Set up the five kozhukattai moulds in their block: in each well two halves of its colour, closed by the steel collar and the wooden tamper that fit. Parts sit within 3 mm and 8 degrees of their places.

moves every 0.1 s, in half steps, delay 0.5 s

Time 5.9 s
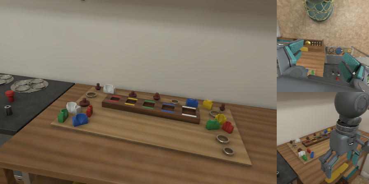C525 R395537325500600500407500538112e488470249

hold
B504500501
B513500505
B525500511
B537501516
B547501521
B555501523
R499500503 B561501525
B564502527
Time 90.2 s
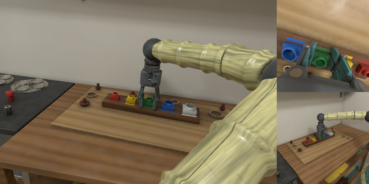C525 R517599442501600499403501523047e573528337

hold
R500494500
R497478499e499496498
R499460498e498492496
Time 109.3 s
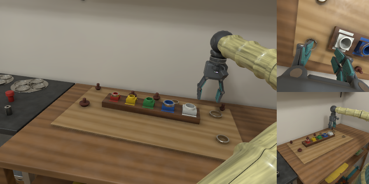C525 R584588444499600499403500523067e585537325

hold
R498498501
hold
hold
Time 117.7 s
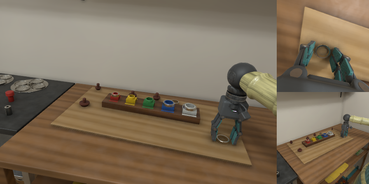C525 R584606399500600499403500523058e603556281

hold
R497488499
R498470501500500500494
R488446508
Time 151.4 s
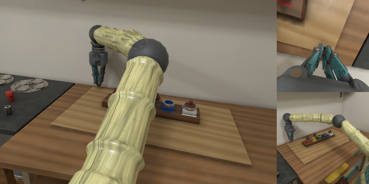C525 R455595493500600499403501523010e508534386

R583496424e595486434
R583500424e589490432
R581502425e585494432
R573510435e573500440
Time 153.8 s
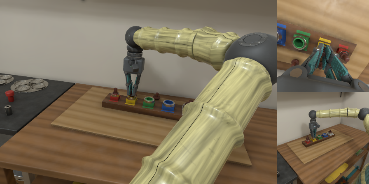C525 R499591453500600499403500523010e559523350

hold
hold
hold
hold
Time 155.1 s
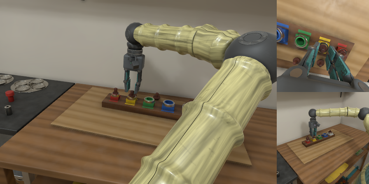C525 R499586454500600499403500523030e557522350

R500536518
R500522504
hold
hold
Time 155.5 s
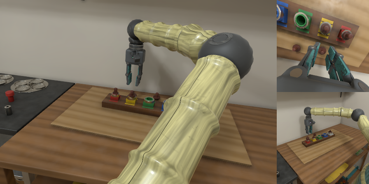C525 R500587472500600498403500523030e547526363

R500498500
R500500500
R500514500
R498532501
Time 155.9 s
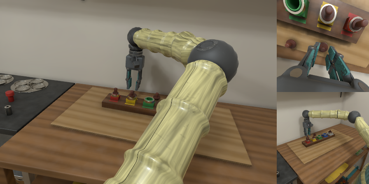C525 R500595478500600498403500523030e544530367

R498538501
R498534501e506516504
R499520498e506514504
hold
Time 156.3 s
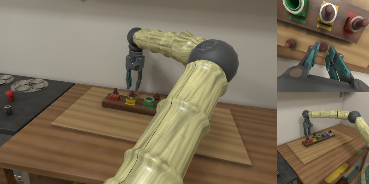C525 R500595478500600499403500523030e544530367

hold
R498496501502500499478
hold
R500500500
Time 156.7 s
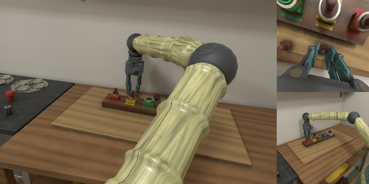C525 R500602478500600499403501523030e545533368

hold
R500498500
R500486500
R501468497500500500497
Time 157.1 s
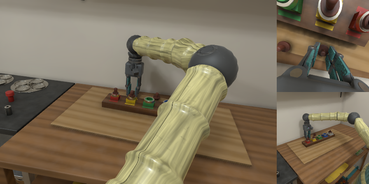C525 R500603478500600499403501523030e545533368

R508444489
R520426481e511472477
R539426465e529474464
R556440450e546476449
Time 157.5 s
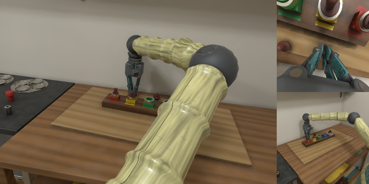C525 R500603478501600500403501523010e545533368

R568460443e558482441
R572476438e562490436
R575490435e564496435
R574496433e563502434
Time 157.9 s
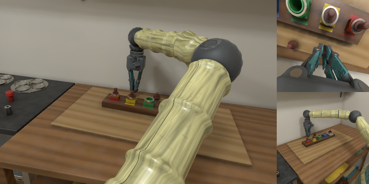C525 R502592476501600500403501523010e546529365

R575498435e561506433
R573498435e557510434
R564506444e550512442
R551514455e538514455
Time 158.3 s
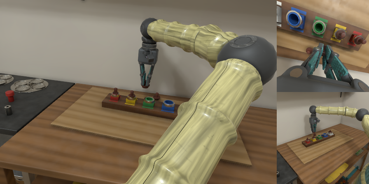C525 R516582464501600500403501523010e558525352

R530522474e523514475
R511524490
R501516497
hold
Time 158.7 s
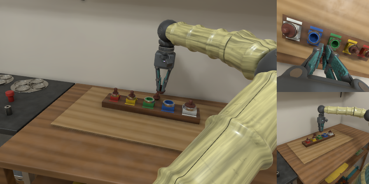C525 R532582450500600500403500523010e572526336

hold
hold
hold
R498500501
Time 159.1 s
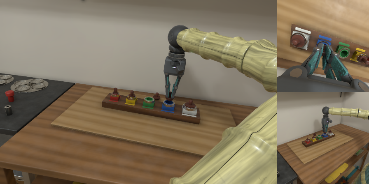C525 R540586443500600500403500523010e578529330

hold
R496500502
hold
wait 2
R499500498
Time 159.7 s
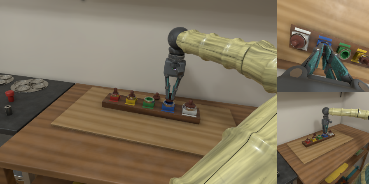C525 R540587443500600499403500523010e578529330

R499504498
R499508498
R500510500
R500510500
R497510499
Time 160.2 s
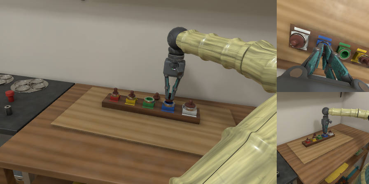C525 R539587443500600499403501523010e578529330

R497510499
R498508501
R500506500
hold
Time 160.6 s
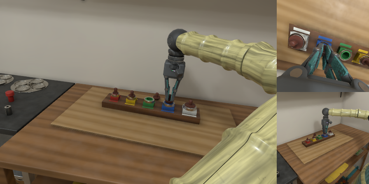C525 R540589443500600499403500523010e578529330

hold
R498500501500500500512
hold
hold
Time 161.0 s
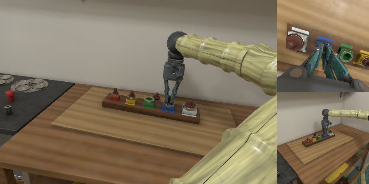C525 R540591443500600499403501523010e578530330

hold
hold
R497488499
R499472498
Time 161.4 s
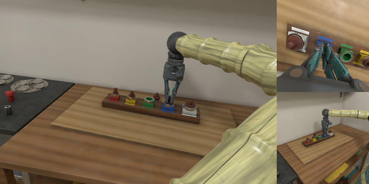C525 R540591443500600500403500523015e578530330

R498456501e494490501
R496446506499500498508e489486505
R492456529e477484525
R482476555500500500500e462488550
R474498579e449498569
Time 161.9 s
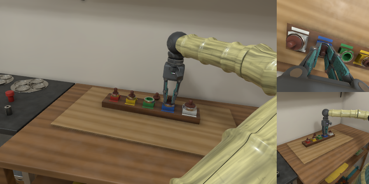C525 R540591443500600499403500523022e578530330

R473510591e440506583
R474520593e439512581
R475532590e440520578
R478544573e454526565
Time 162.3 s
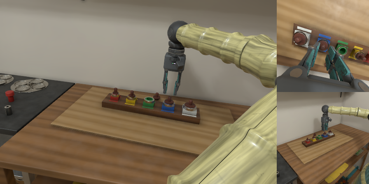C525 R539581446501600499403501523030e575526332

R485552552e471528545
R492546529
R496534511
R499520503
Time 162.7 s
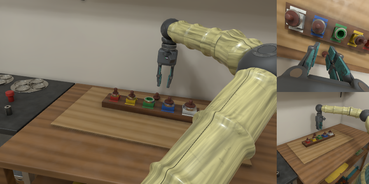C525 R534582464500600499403501523030e563527348

hold
R500500500500500500500
hold
hold
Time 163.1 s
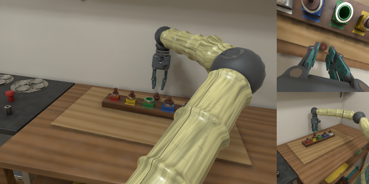C525 R530592476500600499403501523030e556533359

hold
hold
R501498497
hold
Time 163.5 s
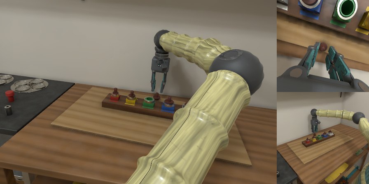C525 R530595476501600499403501523030e556534360

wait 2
R498518501
R498536501
R500540500
R500530500e508518503
R497514499
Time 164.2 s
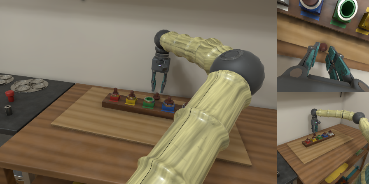C525 R531594476501600499403501523030e556533359

R497506499
hold
R500498500500500500478
hold
